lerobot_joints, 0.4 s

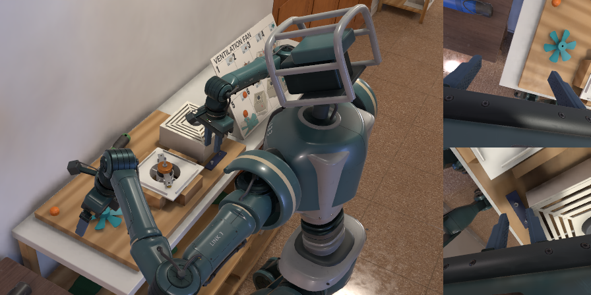R joints 82 32 -84 116 -98 94 3, 379 -80 108, 4 0 -100, 99 -16 4, 29. L joints 84 97 -68 127 -93 86 41, 365 417 218, 37 6 -93, 19 -98 1, 110. Torso joints 417. Base. Camera -382 1054 1220, 42 -65 -63, -81 -58 6
{"right_j1.pos": 81.7, "right_j2.pos": 31.7, "right_j3.pos": -84.2, "right_j4.pos": 116.2, "right_j5.pos": -97.8, "right_j6.pos": 94.3, "right_j7.pos": 3.3, "right_grip.pos": 27, "left_j1.pos": 83.8, "left_j2.pos": 97.3, "left_j3.pos": -67.6, "left_j4.pos": 127.1, "left_j5.pos": -93.3, "left_j6.pos": 85.6, "left_j7.pos": 41.2, "left_grip.pos": 100, "t1.pos": 417.2, "forward.pos": 0.0, "left.pos": 0.0, "turn_left.pos": 0.0}

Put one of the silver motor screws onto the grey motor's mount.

{"right_j1.pos": 80.3, "right_j2.pos": 31.3, "right_j3.pos": -85.1, "right_j4.pos": 114.7, "right_j5.pos": -97.2, "right_j6.pos": 93.7, "right_j7.pos": 2.4, "right_grip.pos": 19, "left_j1.pos": 83.9, "left_j2.pos": 96.8, "left_j3.pos": -67.4, "left_j4.pos": 126.6, "left_j5.pos": -93.2, "left_j6.pos": 86.0, "left_j7.pos": 41.2, "left_grip.pos": 100, "t1.pos": 415.8, "forward.pos": -0.1, "left.pos": 0.0, "turn_left.pos": 0.0}
